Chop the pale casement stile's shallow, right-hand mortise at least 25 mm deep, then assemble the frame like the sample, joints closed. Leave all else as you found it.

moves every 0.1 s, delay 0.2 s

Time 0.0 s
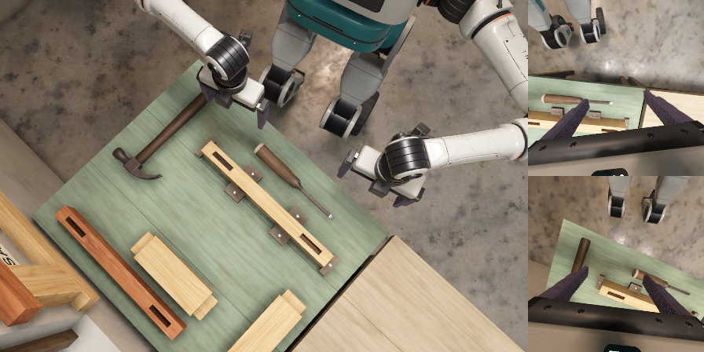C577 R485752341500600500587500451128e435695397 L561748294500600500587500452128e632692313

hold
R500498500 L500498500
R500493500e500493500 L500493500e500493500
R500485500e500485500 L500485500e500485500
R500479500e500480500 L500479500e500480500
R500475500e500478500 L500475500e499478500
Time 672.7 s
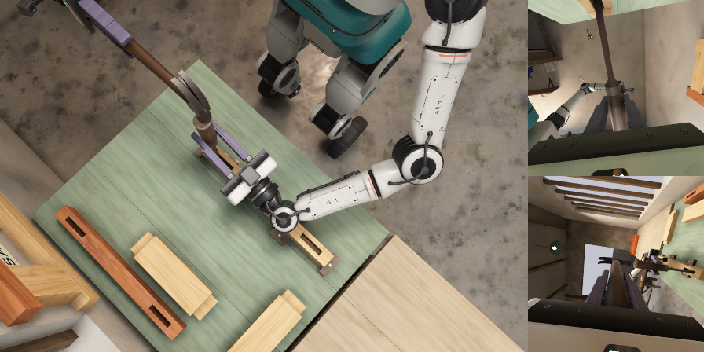C577 R440685350572489431508599492034e424691465 L467733325431483571428499430034e579720304

R504450499489500489500
R497518501503499503500
R487597503519500520500
R482636506527500528500
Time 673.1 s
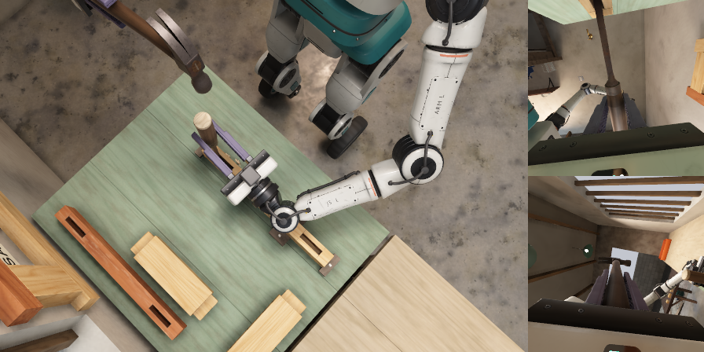C577 R443664350569471434520596479034e424692463 L467733325431483571428499430034e579720304

R490579505515500514500
R501499500501500499500
R504450496501501499500
R502427495502500500500e492469501 L501506499
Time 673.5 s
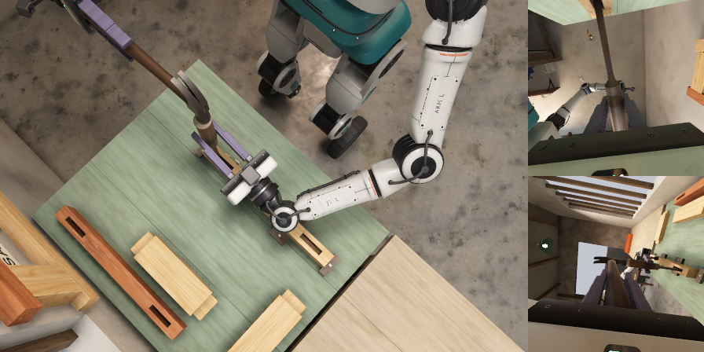C577 R438697351573499431500600498037e424692463 L467733325431484571428499430034e579720304

R501439498e494476498
R500478500e498493498
Re500501500
hold
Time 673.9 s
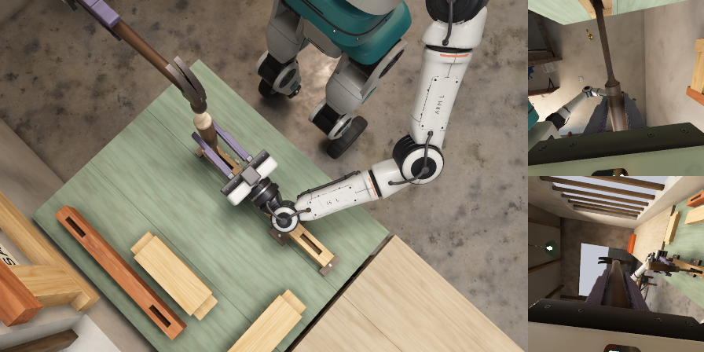C577 R439675350572503431498600502034e422683464 L467733325431484571428499430034e579720304

R500495499496500496500
hold
hold
R500498500497500497500
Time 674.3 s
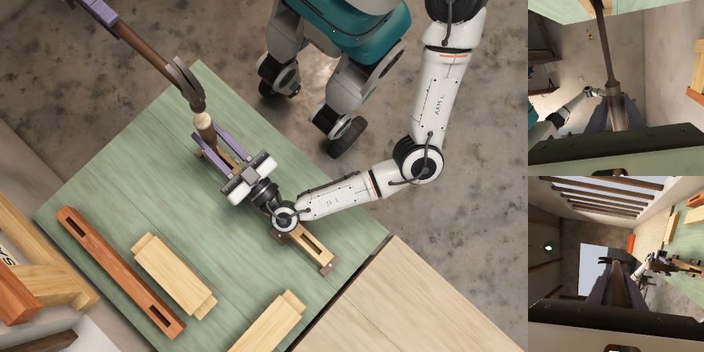C577 R438675350572502431499600501034e422684464 L467733325431484571428499430034e579720304

hold
R505481499489500489500
R512451498475500475500
R510456500476500475500
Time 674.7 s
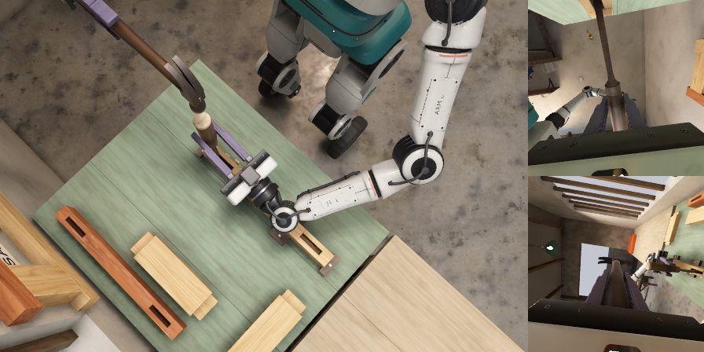C577 R439672350572494431504600495034e423685464 L467733325431484571428499430034e579720303

R501496501492500491500
R494560501511500512500
R486627504526500527500
R486615506523500523500
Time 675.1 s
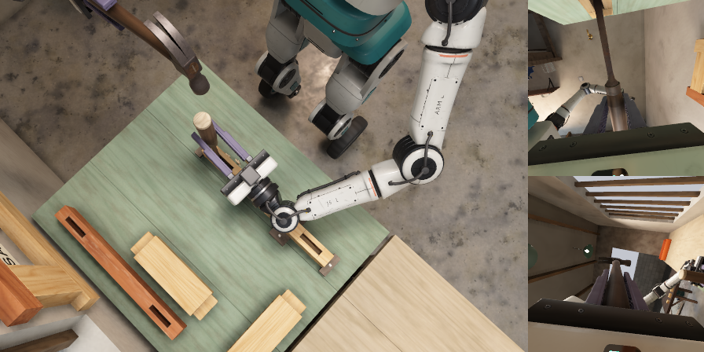C577 R441667350569472434519596480034e424693463 L467733325431484571428499430034e579720304

R496527503504500503500
R505480499499500496500
R508454497495500494500 L501502500
R509426497487500488500e497490500 L501503500
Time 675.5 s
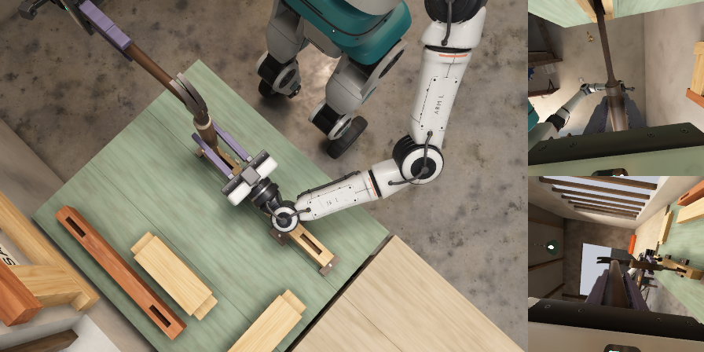C577 R437697351572495431503600496034e425694463 L467734325431485571428499430035e579720304

R510406497481500481500e498496496 L501504500
R507425498484500483500e500503495 L500504500
R501482501495499494500e501504498
R492559501511500511500e500499502 L500505500
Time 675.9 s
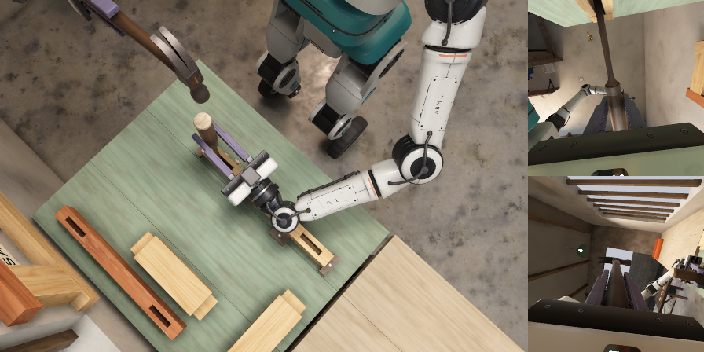C577 R442662350568467435523594476034e424692463 L467734325431484571428499430034e579720304

R484629503526500527500e500497503
R486615505523500523500e500500500
R497527503503500503500e501504500
R503472498501501499500e499492505
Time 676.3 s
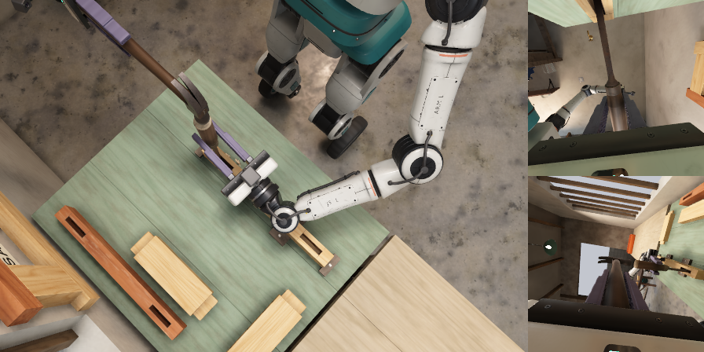C577 R437697351573499431499600498035e424691463 L467734325431484571428499430034e579720304

R503430495505500503500e494474503 L500506500
R501424496503500503500
R500460499 L501505500
R499488499496500496500
